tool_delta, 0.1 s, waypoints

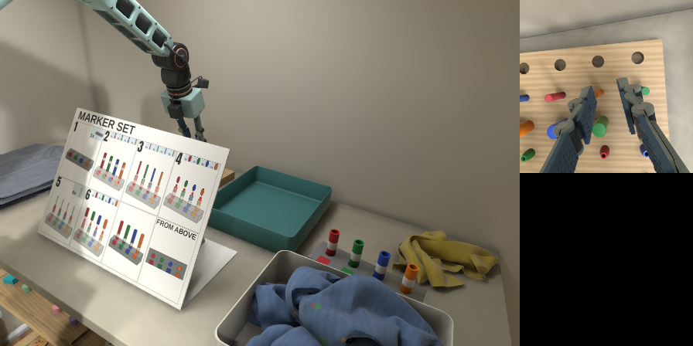R -171 376 941, 14 94 32, 92 0 -39, 30. Base. Camera 494, 3 44 90, 100 -6 0

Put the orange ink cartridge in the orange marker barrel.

R502483505500501501500 B500500500
